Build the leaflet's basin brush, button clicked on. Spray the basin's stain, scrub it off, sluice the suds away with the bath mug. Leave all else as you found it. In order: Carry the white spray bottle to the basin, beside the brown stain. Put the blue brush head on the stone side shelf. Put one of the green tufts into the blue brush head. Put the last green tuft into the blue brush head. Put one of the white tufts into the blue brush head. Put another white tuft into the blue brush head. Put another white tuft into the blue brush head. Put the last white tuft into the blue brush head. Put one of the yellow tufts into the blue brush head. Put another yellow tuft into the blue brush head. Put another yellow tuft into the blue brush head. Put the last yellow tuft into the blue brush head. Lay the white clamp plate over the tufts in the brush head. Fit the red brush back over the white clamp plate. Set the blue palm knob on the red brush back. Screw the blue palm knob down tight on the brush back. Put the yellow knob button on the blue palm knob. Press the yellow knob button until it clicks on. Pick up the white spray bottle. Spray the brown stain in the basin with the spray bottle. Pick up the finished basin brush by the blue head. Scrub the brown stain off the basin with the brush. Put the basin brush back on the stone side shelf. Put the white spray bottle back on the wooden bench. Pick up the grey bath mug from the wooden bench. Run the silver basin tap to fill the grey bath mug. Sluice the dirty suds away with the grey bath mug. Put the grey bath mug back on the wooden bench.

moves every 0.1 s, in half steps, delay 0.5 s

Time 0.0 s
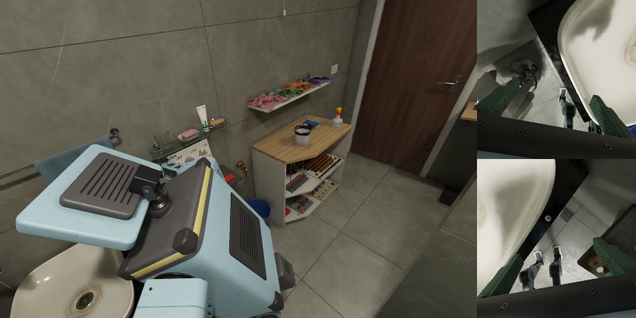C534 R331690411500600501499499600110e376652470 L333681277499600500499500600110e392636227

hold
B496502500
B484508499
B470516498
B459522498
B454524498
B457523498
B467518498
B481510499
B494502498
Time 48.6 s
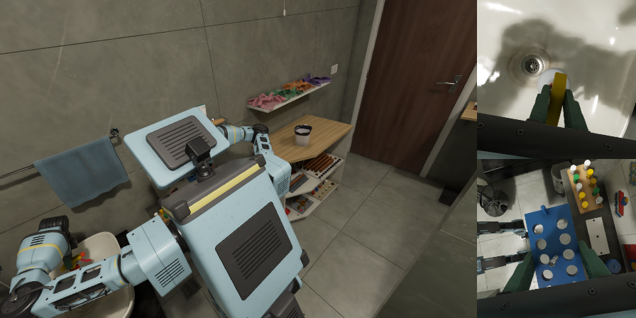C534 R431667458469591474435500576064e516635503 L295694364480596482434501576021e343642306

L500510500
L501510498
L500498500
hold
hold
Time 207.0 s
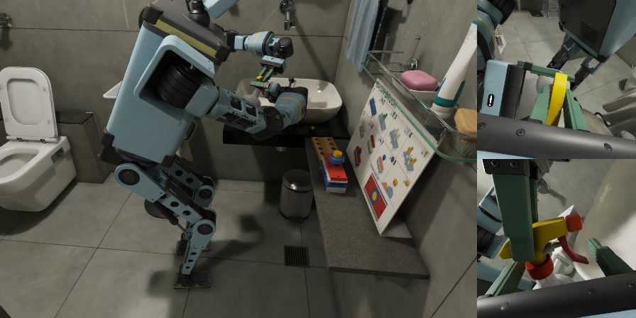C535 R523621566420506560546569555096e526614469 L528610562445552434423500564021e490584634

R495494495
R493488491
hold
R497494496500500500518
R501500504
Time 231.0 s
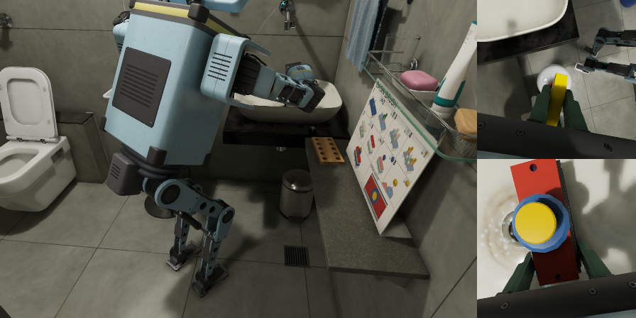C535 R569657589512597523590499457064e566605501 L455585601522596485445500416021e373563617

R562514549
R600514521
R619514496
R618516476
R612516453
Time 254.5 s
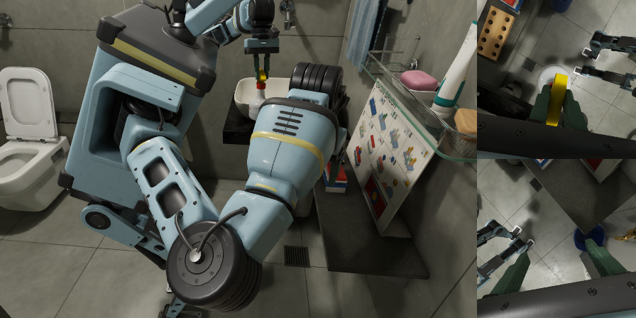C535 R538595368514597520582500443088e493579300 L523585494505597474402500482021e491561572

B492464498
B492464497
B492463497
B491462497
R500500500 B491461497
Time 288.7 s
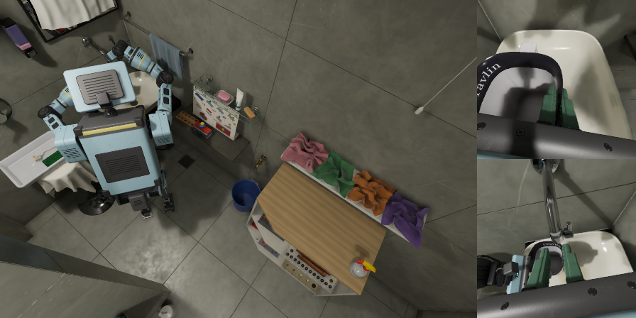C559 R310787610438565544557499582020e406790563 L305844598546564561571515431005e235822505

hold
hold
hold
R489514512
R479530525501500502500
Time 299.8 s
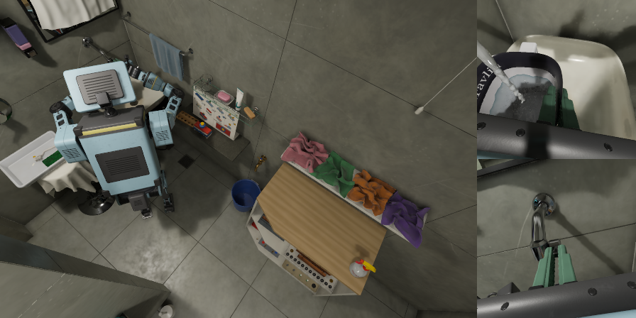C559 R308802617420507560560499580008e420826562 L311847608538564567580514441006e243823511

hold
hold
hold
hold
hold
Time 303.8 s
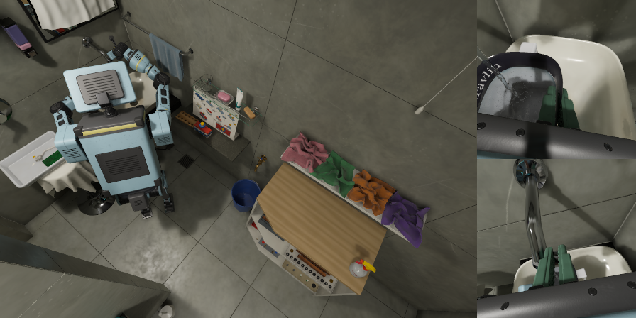C559 R302796622437563546559500580008e397793562 L311847608538564567580514441006e243823511

R483500514
R481500515
R480500516
hold
hold
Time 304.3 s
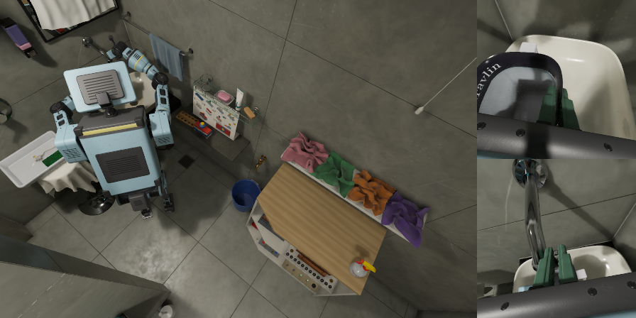C559 R302796622437563546559500581008e396793562 L311847608538564567580514441006e243823511

L500496510503490500500
L509496518503478500500
L516494520502474499500
R481500515 L516494520502472499500
R484500513 L514494520502470499500
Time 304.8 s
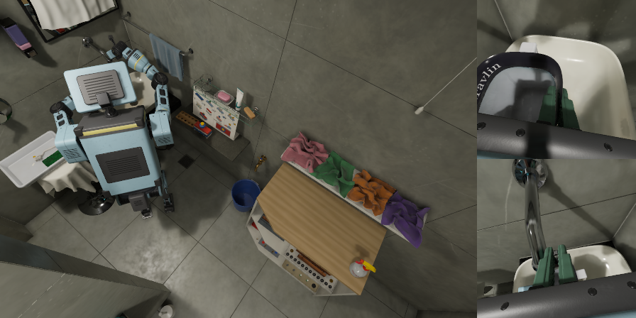C559 R302796622438563546559500581008e395793562 L312847608538564567580514441006e243823511

R489500509 L516494520502472499500
R494500505 L518494519502472499500e542488523
R497500503504500505516 L518492516500472500500
R498500501 L519486513501472502500
R502498499 L519486513501472502500
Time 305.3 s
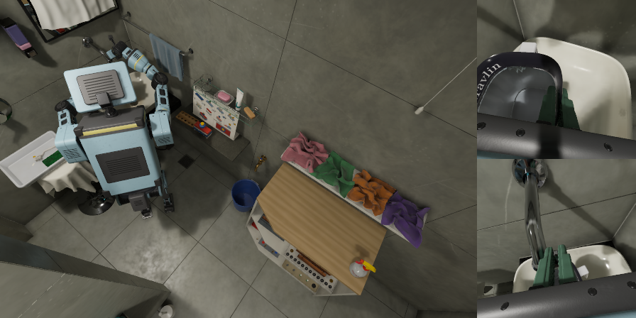C559 R302796622438563546559500581008e396793562 L316846612522564574592512462006e251823516

R515482483 L522488511502472499500
R531466472 L521490506502472496500
R540458470 L521490501502474493500
R537462470 L520492496501478492500
R523476481 L518494491501484489500
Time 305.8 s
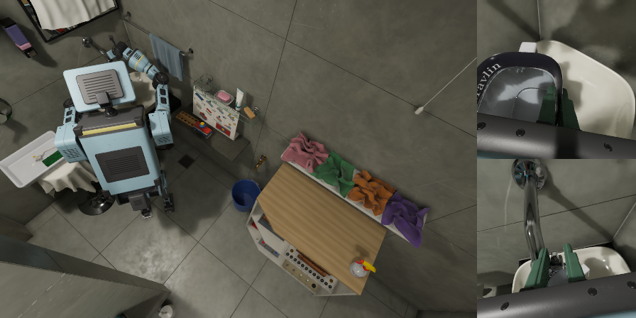C559 R302796622437561547559500580024e398793563 L321844617503564577599509488006e263821522

L514494486503488487500
L512496480503492487500
L511494478503496485500
L511496476503498485500
L510496474503500485500e478514492
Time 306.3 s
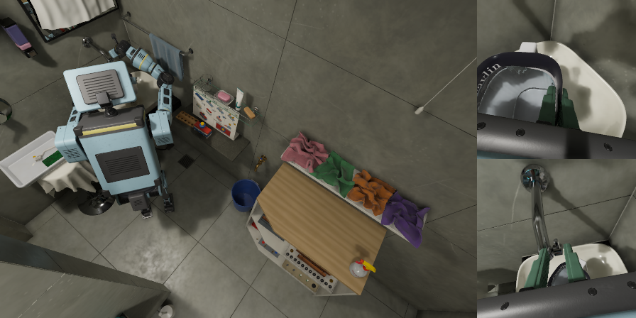C559 R310787616436561547559499580024e406791563 L327843617493564576599499510006e273821525

Re502492499 L510494474503500482500e477516490
L510496474503500482500e478518489
R500496497500500500500 L513494474503500485500e484516490
R500498497 L520496476503500487500e492516493
L529494479504500492500e504510499
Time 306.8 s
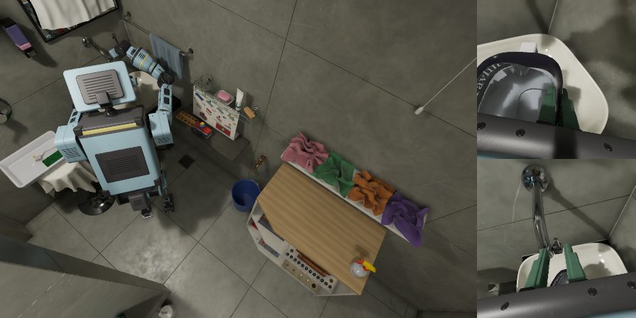C559 R310787616436561547559499581024e406791563 L330844612500563578597482514006e270826523

L537496483503500495500e515506503
L541492490502500496500e525502505
L542496494499500496500e529502507
L541494503501500494500e529498507
L539492510502500493500e532496508
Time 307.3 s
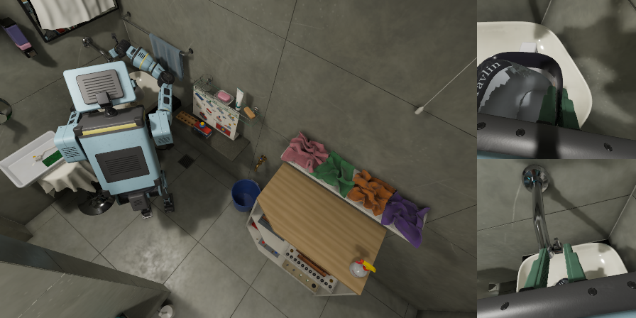C559 R310788616437561547559500581024e407790563 L334844606510561579594467514006e267831521

L535492518503500495500e532494508
L533492522501500494500e533494506
R500500500 L529492526501500494500e532492508
L524490530502500493500e531490506
L516494533501500494500e527490504
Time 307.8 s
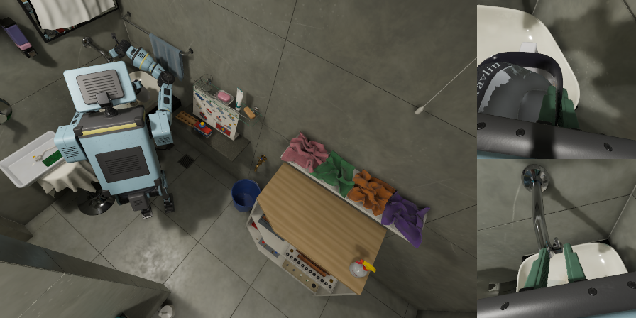C559 R310787616436561547559500581024e407790563 L345843606513559580591461513006e275832523

L511492535501500494500e525488505
L505494537502500496500e522488505
L502492537502500496500e521488504
L495492538501500494500e518486503
L488494536501500494500e513488503
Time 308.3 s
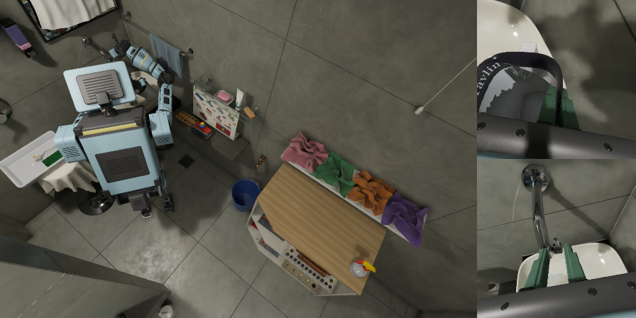C559 R310787616436561547559500581024e407790563 L353843614518557580588455513006e284830524

L481492534502500496500e505488503
L478494530502500496500e501490502
L473494530501500494500e498490501
L469494525501500494500e493492501
L465494518501500494500e484498500
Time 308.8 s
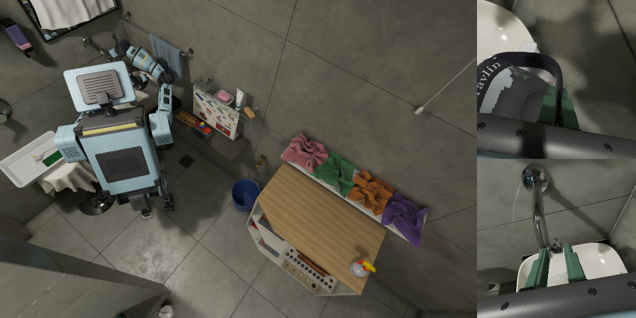C559 R310787616436561547559500581024e407790563 L352842625521556581586450512006e289827525

L462494510502500496500e476502499
L461494506502500496500e470504498
L460494504502498493500e468506498
L460494499
L461494493502500496500
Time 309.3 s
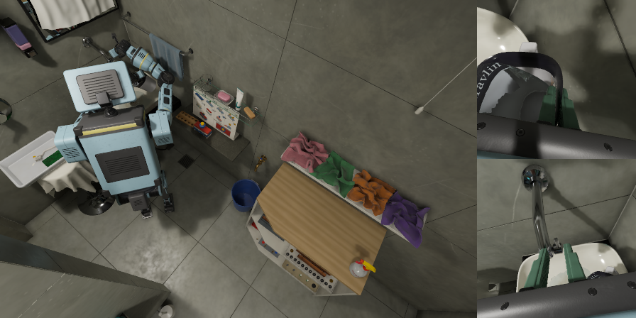C559 R310787616436561547559500581024e407790563 L345842633524554581583446512006e288826526

L463494489502500493500
L462496485
L464494481502500496500
L467496478502500496500
L470496473502500493500
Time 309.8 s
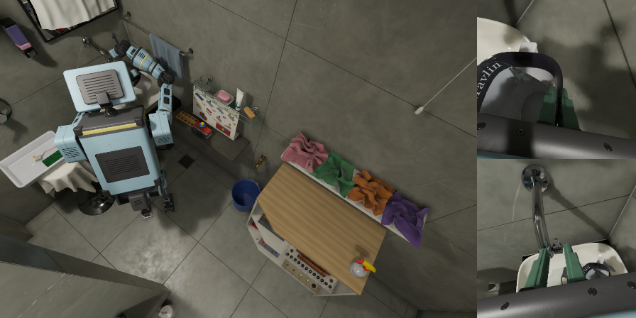C559 R310787616436561547559500581024e407790563 L335841633526552581581442512006e279828525

L475494469502500493500
L478496466502500496500
L481494464502500496500
L487496462502500493500e462516479
L493496462
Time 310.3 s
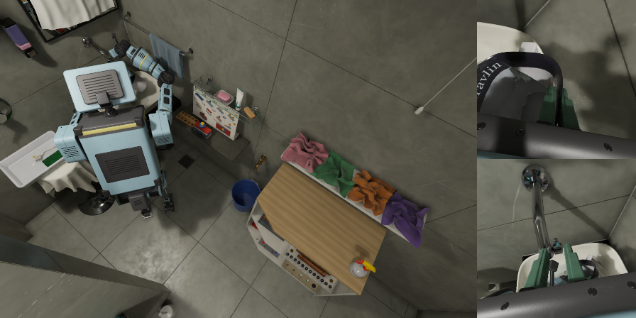C559 R310787616436561547559500581024e407790563 L325841628528550582578438511006e268833521

L498498476
L501496492502500499500
hold
hold
hold
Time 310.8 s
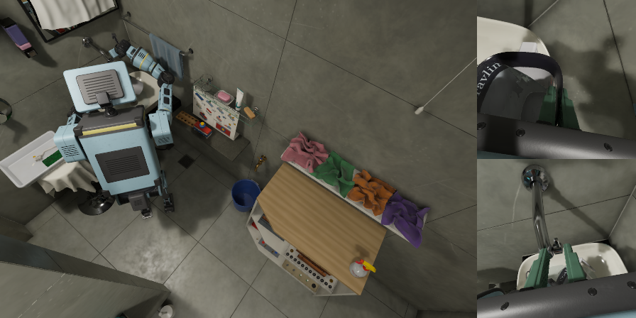C559 R310787616436561547559500581024e407790563 L321840619530548582575434511006e258838515

hold
R500498497
hold
R500498497 L500496500500500497500
hold
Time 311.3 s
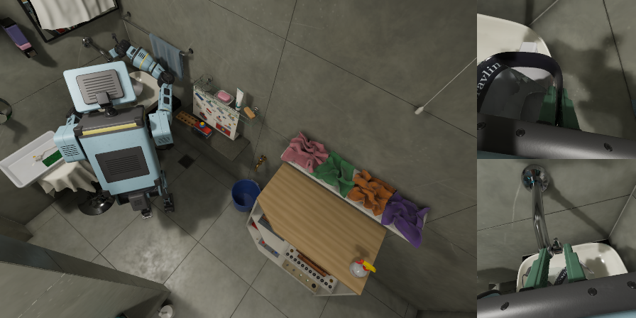C559 R310787616436561547559500581024e407790563 L321840618530548582575434511006e258838515

hold
hold
hold
hold
hold
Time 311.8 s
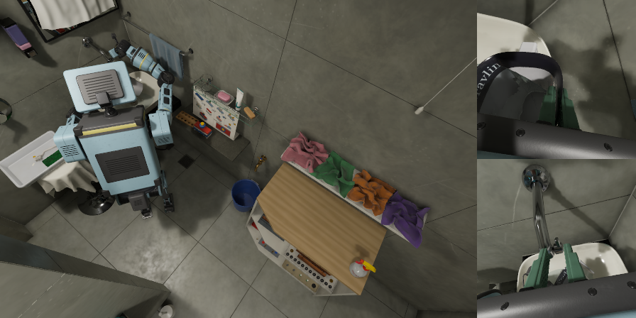C559 R310787615436561547559500581024e407790563 L321840618531548582574433511006e258838515

hold
hold
L501496482
L502496465502500496500
L507496458502500493500
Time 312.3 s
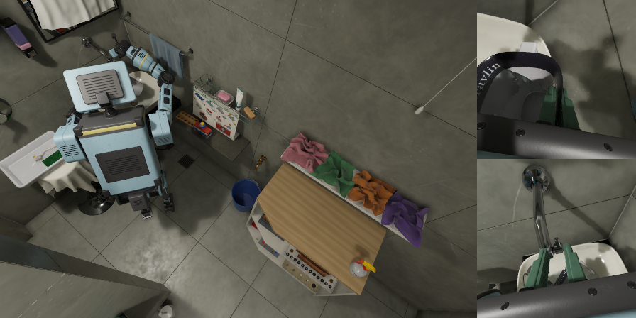C559 R310787615436561547559500581024e407790563 L321840618531548582574434511006e258838515

L515496462502500493500
L524496465501500494500
L526496469501500494500
L531496475502500493500e506510498
L536496481502500493500
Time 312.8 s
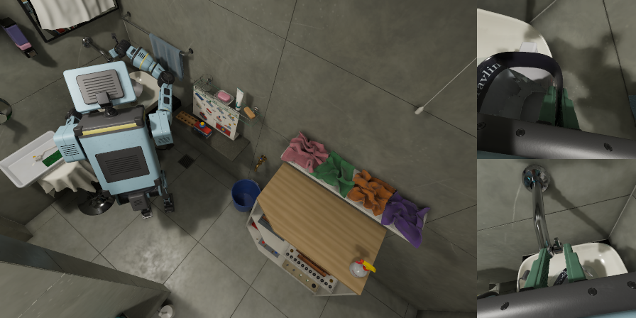C559 R310787615436561547559500581024e407790563 L321840612532547582572432510006e255841512

L540496489
L542496494501502494500
L540498501501500494500
L539498510501500494500
L537498517501500494500
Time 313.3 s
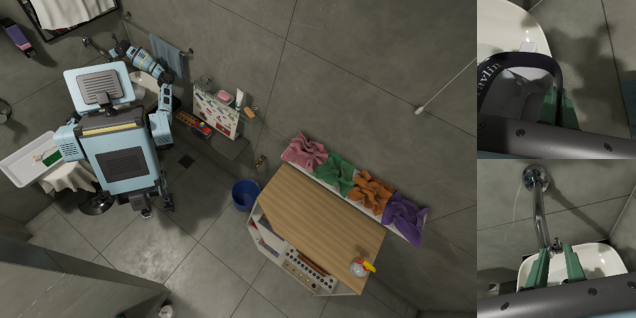C559 R310787615436561547559500581024e407790563 L329840605534544583569428510006e257845511

L535496521502500493500
L529496526
L524498530501500494500e525486515
L518498535501500494500
L512498537501500494500
